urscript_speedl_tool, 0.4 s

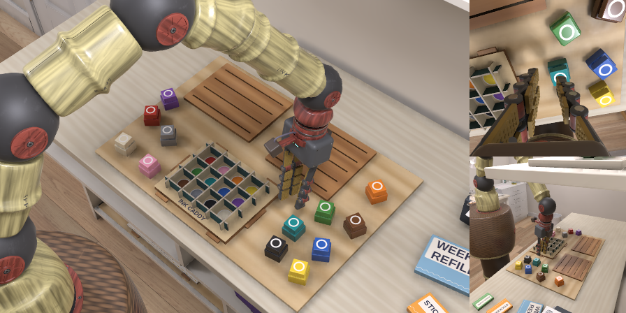R 38 1186 871, -16 98 -11, 57 0 -82, 24. Base. Camera 2109, -5 77 63, 100 7 0

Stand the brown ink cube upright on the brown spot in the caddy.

speedl(in_tool([0.145, 0.166, -0.001, 0.06, 0.33, 0.40]), a=5)
rq_move(174)
set_base([0.000, 0.000, 0.000])
